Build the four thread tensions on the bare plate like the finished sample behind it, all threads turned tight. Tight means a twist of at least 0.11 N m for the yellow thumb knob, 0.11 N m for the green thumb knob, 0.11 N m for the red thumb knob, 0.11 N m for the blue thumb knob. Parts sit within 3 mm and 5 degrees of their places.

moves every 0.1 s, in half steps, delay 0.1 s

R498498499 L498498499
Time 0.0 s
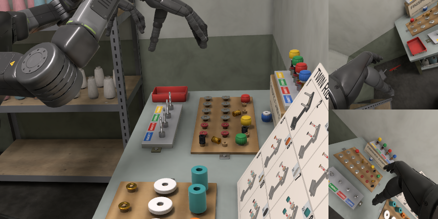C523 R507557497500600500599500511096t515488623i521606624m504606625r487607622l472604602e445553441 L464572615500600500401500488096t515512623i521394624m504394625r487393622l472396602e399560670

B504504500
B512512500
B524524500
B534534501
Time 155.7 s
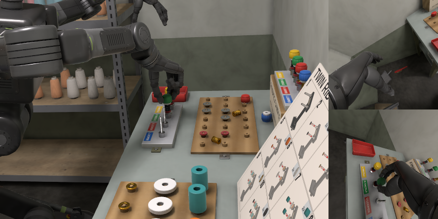C523 R498602528502600503572496569024t515528624i524566626m507566626r490540566l478539559e439542443 L484572640500600500401500488096t515512623i521394624m504394625r487393622l472396602e419560695

R496498499498572501500t502519494i498491497m499489496r500501498l501501498e529500521
R498498501500590500500t504529488i498483494m499483493r500500497
R499498502501604498500t504530487i498482493m499482492l501501497
R499498502499616498500i497482494m500482492r500500497
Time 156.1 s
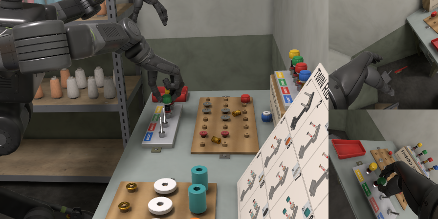C523 R497602528502600501594498534020t515531624i524566625m506565626r490541564l479540558e444541446 L484572640500600500401500488096t515512623i521394624m504394625r487393622l472396602e419559695

R501496502500622500500r500500497l500500498
R501496502500626500500t502530487r500500497l500500498e584466615
R501498502500626500500m499484493r500500497l500500498
R499498502498626501500e554456622
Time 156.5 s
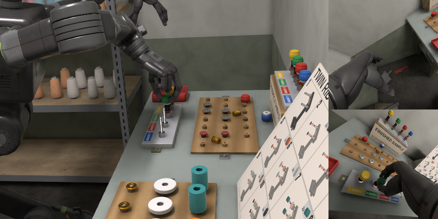C523 R498602528503600499590497457019t516530624i523564625m507564625r490540561l479540555e459535464 L484573640500600500401500488096t515512623i521394624m504394625r487393622l472396602e419559695

R500498500500628500500t502530488i498484495m499485494r500501497l500501498e535442619
R500496500500628500500t502528489l500501498e523450608
R500496500500628500500e518474582
R501498498500628500500t502527490i498485495m499486494r499501499l500501498
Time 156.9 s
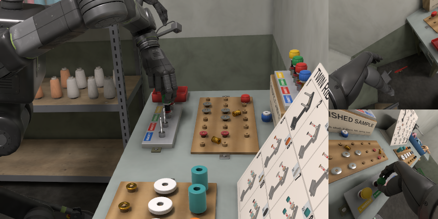C523 R498602528502600497529496404019t515530624i524564625m506564626r491541558l479541553e467527485 L484572641500600500401500488096t515512623i521394624m504394625r487393622l472396602e419560695

R501498498500626500500t502525490i498486495r499501499e518516539
R501498498502624499500t502524491i498487495m500487494
R499498496502624499500t503523492i497488496r500501499
R499498496502624499500i497487496r500502499
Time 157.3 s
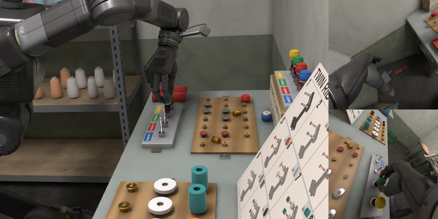C523 R498602528499600497448496415019t515531624i525564625m506565626r490542556l478542551e471529493 L484573640500600500401500488096t515512623i521394624m504394625r487393622l472396602e419559695

R499498496500624500500t503525491m499486494
R499498496502624499500
R497498497502624499500
R497498497502624499500
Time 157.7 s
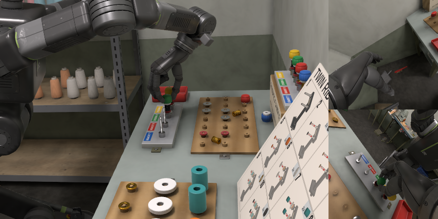C523 R498602528497600499402497481019t513530624i524564625m506565626r490543556l478542551e471534487 L484572640500600500401500488096t515512623i521394624m504394625r487393622l472396602e419559695

R498498499500614500500t507525491
R498498499500594500500e465512423
R498496501500564500500t512524491i498489496
R501496502502534499500
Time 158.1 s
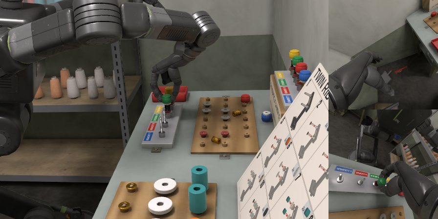C523 R498602527497600501415497553018t508531623i524562625m506565626r490543556l478542551e465535472 L484572640500600500401500488096t515512623i521394624m504394625r487393622l472396602e419560695

R501496502t514523492i498490496
hold
hold
Rt507512497i498495498m500493497
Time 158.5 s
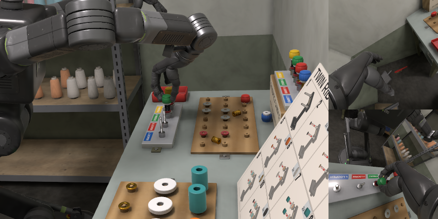C523 R498602527497600502424496565018t510531623i525562625m506565626r490543556l478542551e463536467 L484572640500600500401500488096t515512623i521394624m504394625r487393622l472396602e419560695

Rt499500500i500500501m500499500
Rt499499500i500501500m500501500
Rt500499500i500501500m500501500
Rt501498500i500502500m500502500
Rt501498500i500502500m500503500
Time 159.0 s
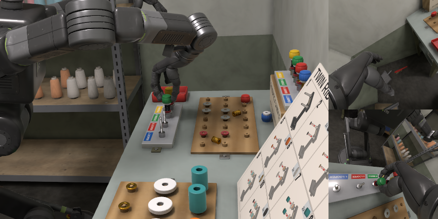C523 R498602528498600503424496565024t509528624i526566625m507568626r490543556l478542551e462536467 L484572640500600500401500488096t515512623i521394624m504394625r487393622l472396602e419560695

Rt503494500i499506499m500505499r500498504l500499503
Rt504495500i499506499m500503499r500499503
Rt504496501i498504500r500498507l501498506
Rt503499501r500500504l500499503
Rt502500501r500500504
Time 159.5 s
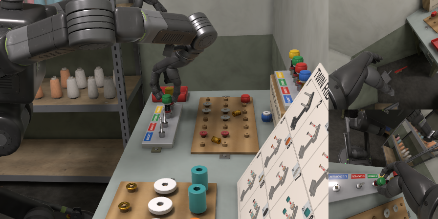C523 R498602528498600502424497565034t513523624i524571625m507571625r490541561l478540555e463536468 L484572640500600500401500488096t515512623i521394624m504394625r487393622l472396602e419560695

Rr500500502l500500502
Rt501500500r500500502
hold
Rr500500502l501500502
Rr500499501
R498486499r500499501
R500474500500496500500r500499501l500499501
